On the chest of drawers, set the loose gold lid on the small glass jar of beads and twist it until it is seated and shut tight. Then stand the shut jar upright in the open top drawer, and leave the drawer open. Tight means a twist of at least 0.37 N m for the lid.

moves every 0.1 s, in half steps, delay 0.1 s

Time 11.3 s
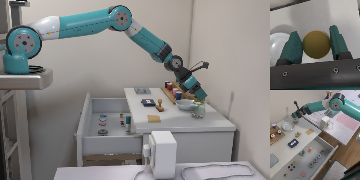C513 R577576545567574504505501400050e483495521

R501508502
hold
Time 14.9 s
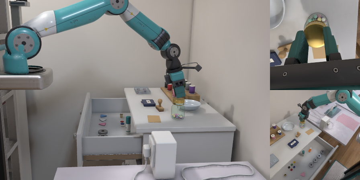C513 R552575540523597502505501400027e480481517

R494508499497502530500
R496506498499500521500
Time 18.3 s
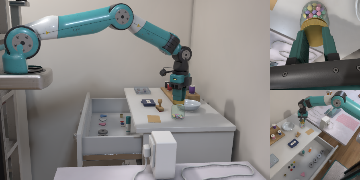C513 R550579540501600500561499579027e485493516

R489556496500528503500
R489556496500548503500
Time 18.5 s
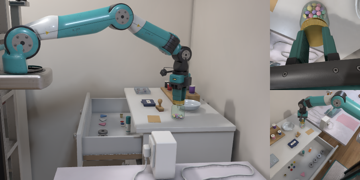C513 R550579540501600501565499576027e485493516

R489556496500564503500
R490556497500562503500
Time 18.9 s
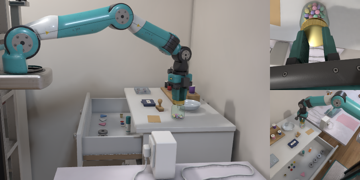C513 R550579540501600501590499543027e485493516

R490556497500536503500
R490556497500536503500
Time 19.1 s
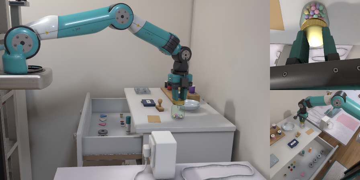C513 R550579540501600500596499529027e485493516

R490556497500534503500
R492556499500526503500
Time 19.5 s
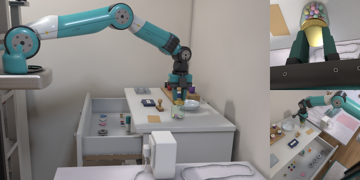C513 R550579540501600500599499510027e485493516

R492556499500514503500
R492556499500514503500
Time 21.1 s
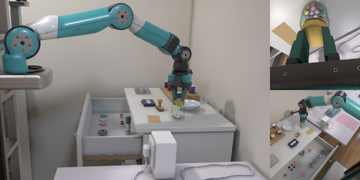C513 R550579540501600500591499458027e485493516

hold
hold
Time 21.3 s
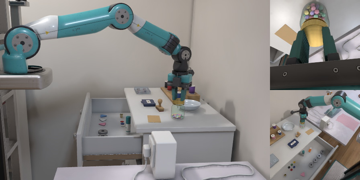C513 R550579540501600500588499453027e485493516

R492558499500510503500
R492560499500516503500
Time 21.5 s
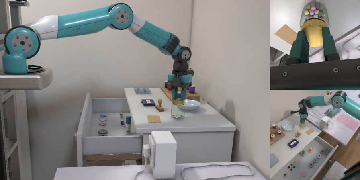C513 R550579540501600500588499453027e485493516

R492560499500522503500
R490560497500528503500
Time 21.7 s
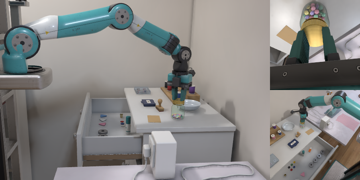C513 R550579540501600500585499448027e485493516

R490560497500528503500
R490560497500526503500
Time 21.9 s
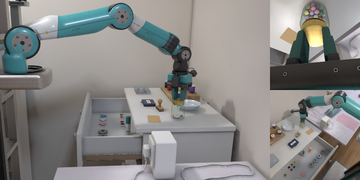C513 R550579540501600500580499440027e485493516

R492560499500518503500
hold
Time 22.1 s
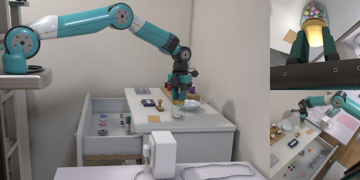C513 R550579540501600500575499434027e485493516

hold
R494540499
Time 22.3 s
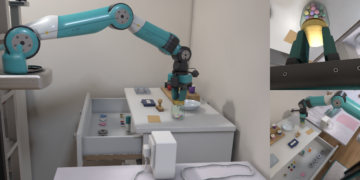C513 R550579540501600500574499433027e485493516

R497522500
R498508501
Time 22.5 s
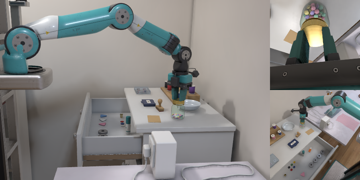C513 R550579540500600500574500433027e485493516

R501498502
R501494502
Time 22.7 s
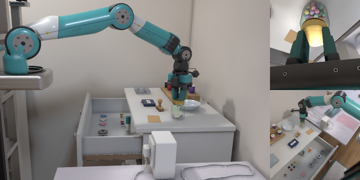C513 R550579540500600500574500433027e485493516

hold
hold
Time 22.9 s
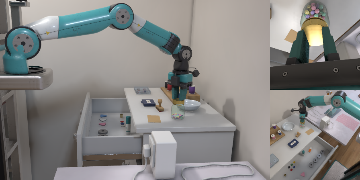C513 R550578540500600500574500432027e485493516

hold
R500494500
R500490500503500498540
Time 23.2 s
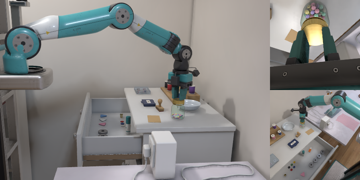C513 R550578540500600500574500432027e485493516

R504490502512500489540
R506496505523500480540
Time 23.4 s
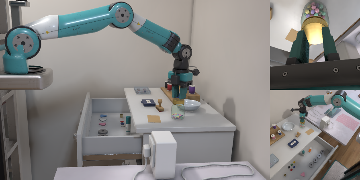C513 R550577540501600501573500432028e485491515

R506496505529502473522
R506498505533502470500
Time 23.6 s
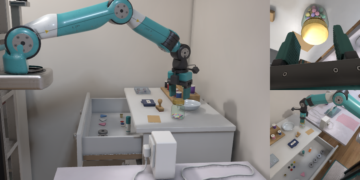C513 R551576541508599508574500432068e484487513

R505502506533502470500
R505508506533502470500
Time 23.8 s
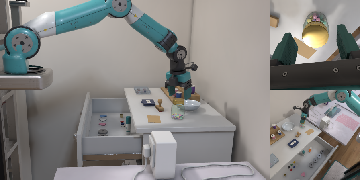C513 R552576541519596520573500432072e483482510

R505514506529500473500
R505516504525500476500
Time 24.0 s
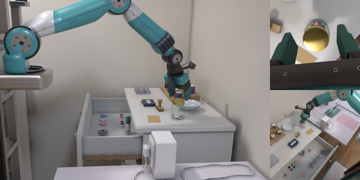C513 R552576542530590531572500431072e483479507

R504516502521500481500
R501512502514500489500
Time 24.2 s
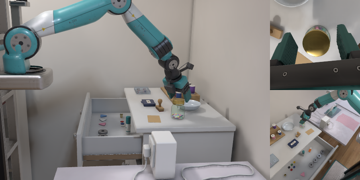C513 R553578542537584539572500431072e484480505

R501508502508502494500
R500502500
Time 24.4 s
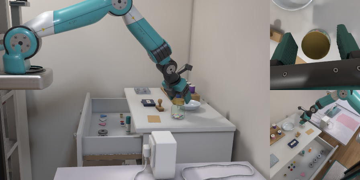C513 R553579542541580544573500431072e484481503

R500500500500500500500
hold
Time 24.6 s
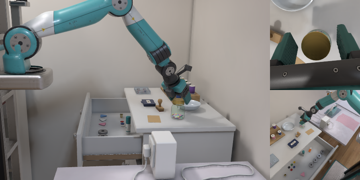C513 R553580543543579544572500431072e484481503

hold
hold
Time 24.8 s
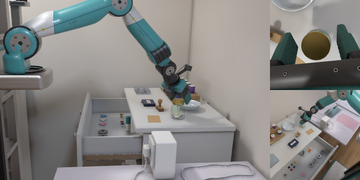C513 R553580543542579544572500431072e484481503

hold
R500500500500500500460
R500500500500500500460
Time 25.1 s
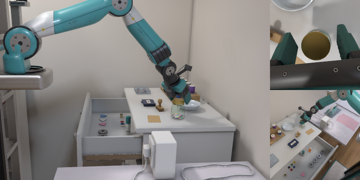C513 R553580543542579544572500431070e484481503

R500500500500500500460
R500500500500500500490
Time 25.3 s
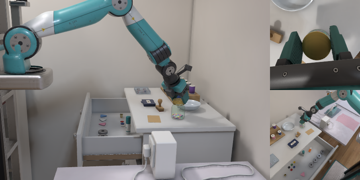C513 R553580543542579544572500431050e484481503

R500500500500500500490
R500500500500500500490
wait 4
R500490500
R497478502
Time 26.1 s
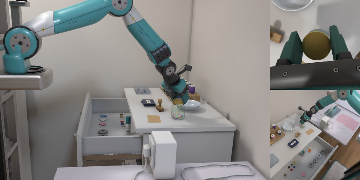C513 R553580542542579544572500431050e484481503

R480460507500498500500
R459454516
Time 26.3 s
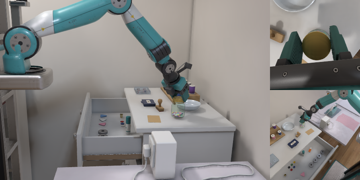C513 R552577543542579544572500431050e484480503

R432466527500494500500
R409488536500490500500
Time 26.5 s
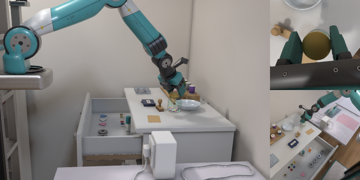C513 R547571545542579545573500432050e481474504

R398498538500488500500
R401500538500488500500
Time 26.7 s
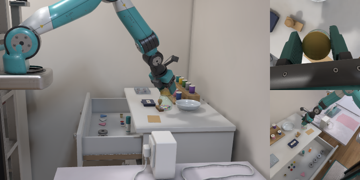C513 R536571549540579547576500435050e477469507

R399500539500488500500
R399500539498488501500
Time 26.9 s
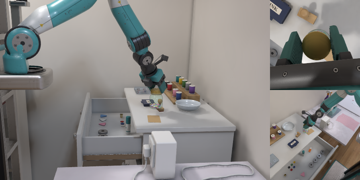C513 R526571553538579548578500438050e474465509

R399500539498488501500
R398500540501488502500
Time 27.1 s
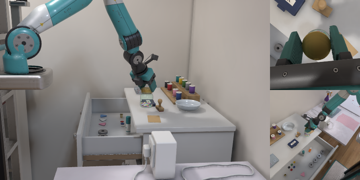C513 R515571557536579549581500441050e470462513

R398500540501488502500
R399502539500488500500
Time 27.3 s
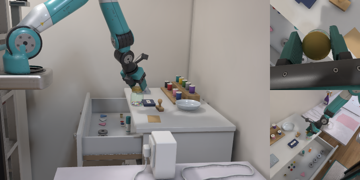C513 R504571562534579551584500445050e466460517

R404512538500488500500
R411530535500488500500
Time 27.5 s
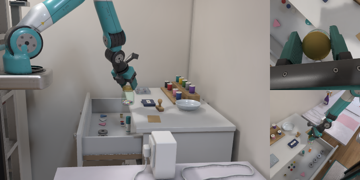C513 R493571566532579553586500449050e462458521

R432560527500488500500
R459586516500490500500
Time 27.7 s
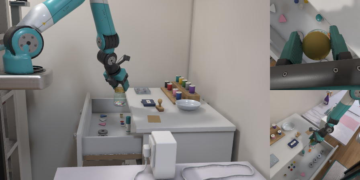C513 R484576570529579554588500453050e459460527

R482602506
R494602502
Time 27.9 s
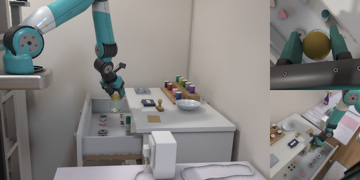C513 R481586571527579555590500456050e463467532

R499604498
R500594500
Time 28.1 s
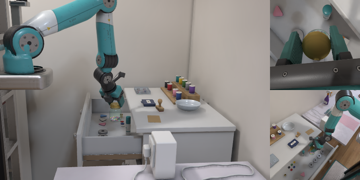C513 R481598572527579555590500456050e467478536

R502572499
R500554497
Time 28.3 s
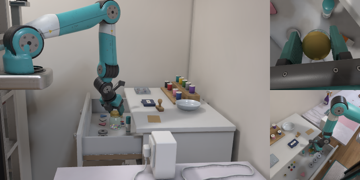C513 R480607572527579555590500456050e471488539

R499532498
R500518500
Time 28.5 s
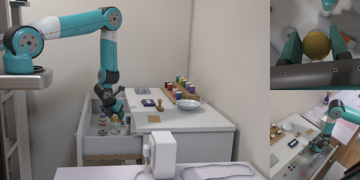C513 R481612571527579555590500456050e472495540

hold
hold
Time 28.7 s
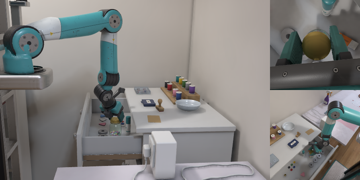C513 R481614571527579555590500456050e473497540

hold
hold
R498500501
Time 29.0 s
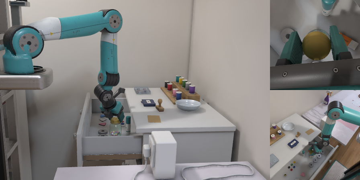C513 R481614571527579555590500456050e473497540

R498504501
R500508500
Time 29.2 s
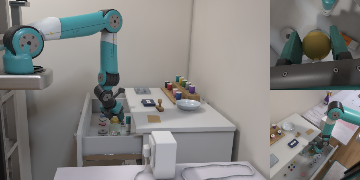C513 R480614571527579555590500456050e473497540

R502510499
R500512500
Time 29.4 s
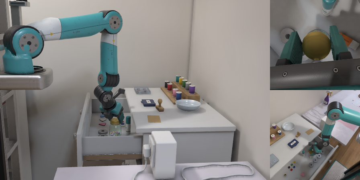C513 R481615571527579555590500456050e473498540

R500512500
R499510498
